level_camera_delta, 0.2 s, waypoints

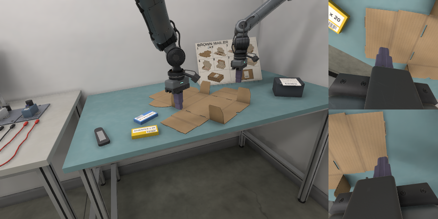R 407 343 1030, 0 100 0, 68 0 74, 0. L 32 323 701, 1 100 -1, 76 0 65, 0. Base. Camera 408, -4 43 90, 100 10 0

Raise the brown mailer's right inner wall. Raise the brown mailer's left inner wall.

R509509521501498500500 L465523466500505500501
